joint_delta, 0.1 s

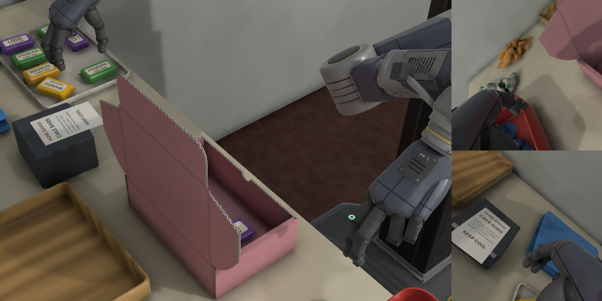R joints 70 64 -68 87 57 -71 8, 549 -401 134, 1 1 -100, 100 -2 1, 74, tips 15 2 124, 24 91 125, 7 91 125, -10 40 66, -21 39 60. L joints -33 61 65 117 -35 -106 -57, 460 279 183, 0 0 -100, -100 0 0, 96, tips 15 12 123, 23 -106 124, 6 -106 125, -10 -40 66, -22 -39 60. Torso joints 553. Base. Camera 979 612 846, -45 -59 -67, -79 61 0

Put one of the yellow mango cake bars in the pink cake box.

R504512526411535517409501t500500500i500500500m500500500r500500500l500500500 Lt500500500i499500500m500500500r500500500l500500500 B500500500
